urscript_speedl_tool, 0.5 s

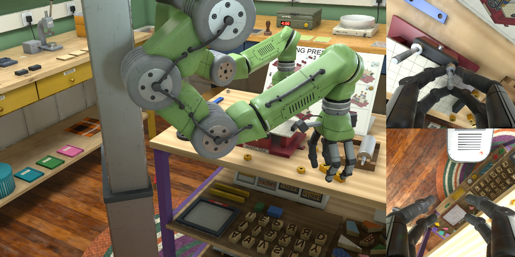R 300 531 861, 0 100 0, -24 0 97, 48, tips 18 -32 146, 18 32 147, -18 32 146, -18 -32 147. L 303 614 1395, -1 100 -10, 100 0 -3, 11, tips 19 13 146, 18 -14 146, -18 -6 143, -18 6 143. Base. Camera 715, -2 43 90, 100 4 0

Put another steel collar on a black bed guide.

speedl(in_tool([0.000, 0.000, 0.000, 0.00, 0.00, 0.00]), a=5) # right
rq_move(158) # right
set_thumb([0.000, 0.000, 0.000]) # right
set_index([0.000, 0.000, 0.000]) # right
set_middle([0.000, 0.000, 0.000]) # right
set_ring([0.000, 0.000, 0.000]) # right
speedl(in_tool([0.002, 0.000, 0.023, 0.00, 0.00, 0.00]), a=5) # left
rq_move(255) # left
set_thumb([0.000, 0.000, 0.000]) # left
set_index([0.000, 0.000, 0.000]) # left
set_middle([0.000, 0.000, 0.000]) # left
set_ring([0.000, 0.000, 0.000]) # left
set_base([0.000, 0.000, 0.000])
